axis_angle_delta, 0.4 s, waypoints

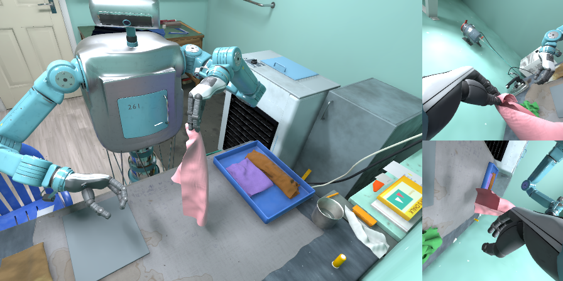R 515 -229 240, 90 24 -37, -26 97 1, 26, tips 15 26 124, 21 68 125, 4 68 125. L 505 12 435, 32 -35 -88, -46 75 -47, 0, tips 14 -40 126, 22 -51 126, 4 -49 126. Base. Camera 945 -253 814, -62 46 -64, 53 84 9

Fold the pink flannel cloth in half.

right position: 0.1 0.0 3.8; rotation: -0.51 0.86 -0.07 0.1; gripper: 2.7; thumb: 0.0 0.0 0.0; index: 0.0 0.0 0.0; middle: 0.0 0.0 0.0
left position: 0.2 0.0 3.8; rotation: -0.26 -0.92 0.30 0.1; thumb: 0.2 -1.8 -0.6; index: -0.2 1.2 -0.4; middle: 0.1 0.6 -0.3
